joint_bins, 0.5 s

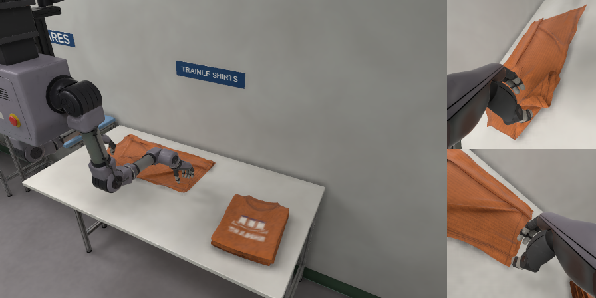R joints 1 0 83 0 -46 0, 489 -270 883, 1 0 -100, 100 0 1, 37, tips 15 21 124, 23 72 126, 5 73 125, -13 73 121, -34 74 109. L joints -1 0 93 22 -61 -38, 458 216 900, 1 0 -100, -84 54 0, 46, tips 15 -16 124, 23 -77 126, 5 -77 125, -14 -78 122, -35 -78 109. Torso joints 660. Base. Camera -598 -1054 1900, 76 38 -53, 46 -89 2

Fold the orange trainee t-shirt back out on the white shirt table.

131 128 108 128 146 128 96 128 128 128 128 128 128 128 128 128 128 128 128 128 128 128 142 135 105 163 108 63 121 128 128 128 128 128 128 128 128 128 128 128 128 128 128 128 128 128 128 128
